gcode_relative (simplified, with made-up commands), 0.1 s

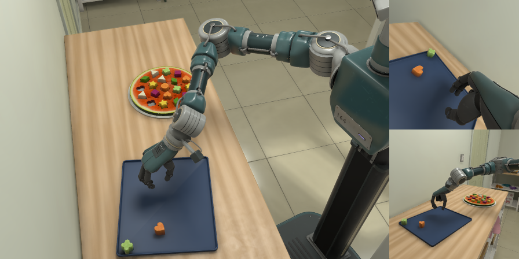R 576 -201 81, 0 0 -100, 100 -8 0, 33, tips 14 23 124, 23 71 125, 6 71 125, -10 41 66, -22 39 59. Base. Camera 803 465 1067, -31 -60 -74, -89 46 0

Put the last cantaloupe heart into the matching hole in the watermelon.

G91 G1 X10.0 Y21.5 Z-1.4 A0.0 B0.0 C0.0 S33.2
